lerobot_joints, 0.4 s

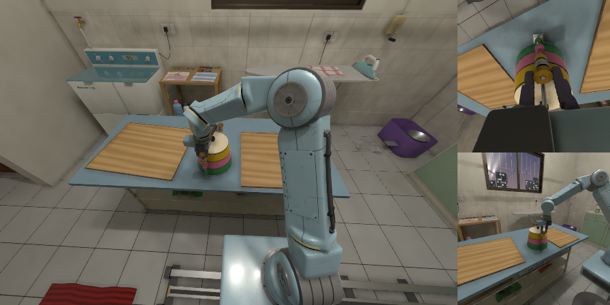R joints -10 32 40 101 -42 66 -130, 449 307 186, 0 0 -100, 15 99 0, 27. Torso joints 468. Base. Camera 19 188 674, 67 3 -74, 4 -100 0
{"j1.pos": -10.3, "j2.pos": 31.5, "j3.pos": 39.8, "j4.pos": 101.1, "j5.pos": -41.8, "j6.pos": 65.9, "j7.pos": -129.7, "grip.pos": 38, "t1.pos": 467.9, "forward.pos": 0.0, "left.pos": 0.0, "turn_left.pos": 0.0}

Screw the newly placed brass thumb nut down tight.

{"j1.pos": -16.8, "j2.pos": 29.2, "j3.pos": 31.1, "j4.pos": 101.6, "j5.pos": -34.9, "j6.pos": 63.7, "j7.pos": -92.7, "grip.pos": 26, "t1.pos": 467.9, "forward.pos": 0.0, "left.pos": -0.1, "turn_left.pos": 0.0}
